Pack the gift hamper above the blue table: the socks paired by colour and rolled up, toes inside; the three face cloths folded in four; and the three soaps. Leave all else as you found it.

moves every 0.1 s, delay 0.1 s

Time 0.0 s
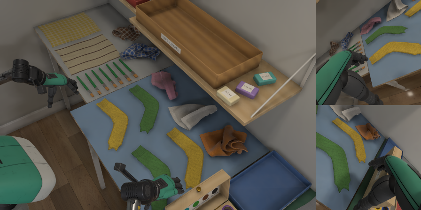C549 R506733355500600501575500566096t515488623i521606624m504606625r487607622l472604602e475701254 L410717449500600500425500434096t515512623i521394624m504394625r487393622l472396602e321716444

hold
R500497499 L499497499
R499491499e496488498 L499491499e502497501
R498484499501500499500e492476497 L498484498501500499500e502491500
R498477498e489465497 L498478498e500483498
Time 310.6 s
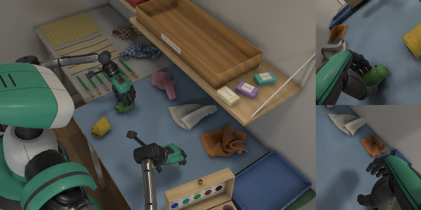C549 R513739387500600500575500566060t515509624i521584625m504584625r487585621l473587609e495703286 L463758483497600502427496568036t515478624i521427625m504427625r487428622l472426609e367718492

L503497498510500511500
L502498498506500507500
hold
L500499500
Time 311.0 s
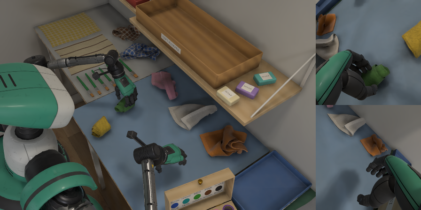C549 R513739387500600500575500566060t515509624i521584625m504584625r487585621l473587609e495703286 L463758482485598513428480566037t515479624i521427625m504427625r487427622l473425609e373718493

hold
hold
hold
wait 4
L499498501497500496500t500501500i500498500m500499500r500498500l500498500e491496501
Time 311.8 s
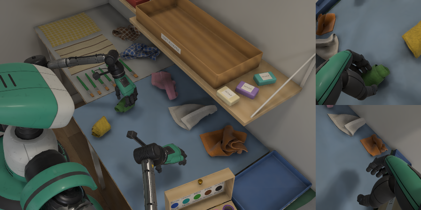C549 R513739387500600500575500566060t515509624i521584625m504584625r487585621l473587609e495703286 L463757482485598513428480566037t515479624i521427625m504427625r487427622l473425609e373718493

L498496503493500491500t500503500i500497500m500497500r500497500l500497500
L497496503491500490500t500503500i500497500r500497500l500497500
L497497502491500491500i500498500m500498500
L499497501494500493500t500504500i500497500m500497500r500497500l500497500
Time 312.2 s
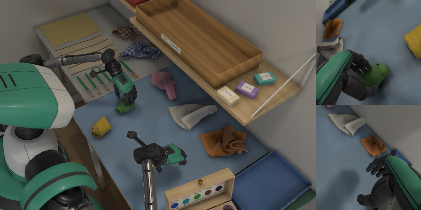C549 R513739387500600500575500566060t515509624i521584625m504584625r487585621l473587609e495704286 L463756483496600504427494568042t515482624i521424625m504424625r487424622l473422610e366717493

L500498500496500495500t500502500i500498500m500498500
L501500499t500504500i500496500m500496500r501495500l500495500
L501501499t500502500i500498500m500498500r501498500l500498500
L501501498t500505500i500495500m500495500r500495500l500496500
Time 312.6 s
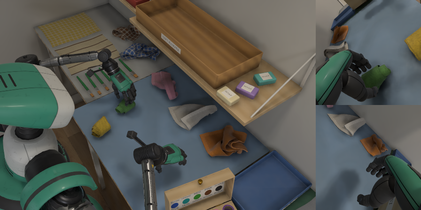C549 R513739387500600500575500566060t515509624i521584625m504584625r487585621l473587609e495704286 L463756483502600499427502568049t515485624i521421625m504421625r488420622l473417610e365717492

L501501498t500502500i500498500m500498500r500499500l500499500
L501501498t500505500i500495500m500495500r500495500l500497500
L502500499t500502500i500498500m500498500r500498500
L502500499t500506500i500495500m500495500r500494500l501497500
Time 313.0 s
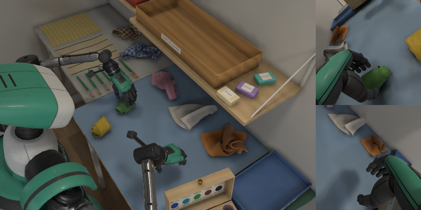C549 R513739387500600500575500566060t515509624i521584625m504584625r487585621l473587609e495704286 L464756482502600499427502568058t515489624i521416625m504416625r488416622l473414610e365718492

L501500499t501502500i500498500m500498500r500498500l500498500
L501501498t501506500i500495500m500495500r500495500l500495499
Li500496500
L501500499
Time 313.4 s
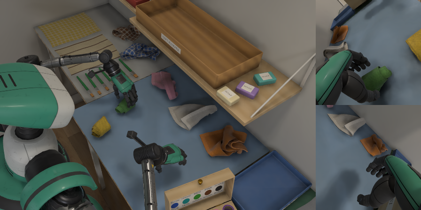C549 R513739387500600500575500566060t515509624i521584625m504584625r487585621l473587609e495704286 L464757482502600499427502568068t515494625i521412625m504412625r488411622l473410609e366718492

Lt500501500
hold
hold
L502501497504500505500t500498500i500501500m500501500r500502500l499500500
L504502494508500510500t500494500i500503500m500502500r500503500
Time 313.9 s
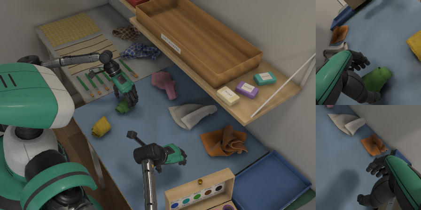C549 R513739387500600500575500566060t515509624i521584625m504584625r487585621l473587609e495704286 L465757481502600499427502568071t515497624i521410625m504410625r488410622l473410609e366718492

L506502493511500512500t500499500i500501500m501500500
L506502494511500512500t500495500i500503500m500502500r500503500l500501500
L505503495510500510500t500499500m500502500l500500499
L504504496508500508500t500498500m500501500r500504500l500502499
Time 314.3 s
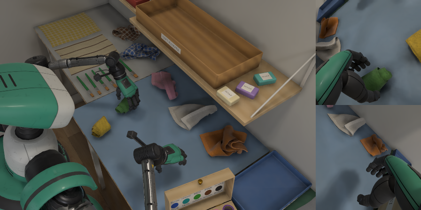C549 R513739387500600500575500566060t515509624i521584625m504584625r487585621l473587609e495704286 L466758479484598514428479567065t515492625i521413625m504412625r488413622l473414610e378719493

L504505496507500507500t500493500i500504500m500502500l499500499
L504506496507500507500t500496500i500505500m500505500r500504500
L504507496508500508500t500497500i500505500r500503500l500502500
L504507496508500508500t499498500i500505500m500505500r500504500l500504500
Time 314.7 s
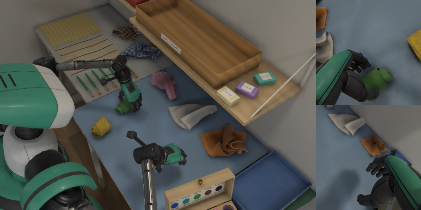C549 R513739387500600500575500566060t515509624i521584625m504584625r487585621l473587609e495704286 L467760478473593524431464563055t516487625i521418625m504416625r488418622l472415609e385719492

L503508497506501506500t499500500i500501500m500501500r500505500l500505500
L501508499504500504500t500495500i500502500m500501500r500505500l500505500
L500505500503500503500t500499500i500502500m500503500r500502500l500501500
L499502501503500503500t500496500i500505500m500505500r500503500l500503500
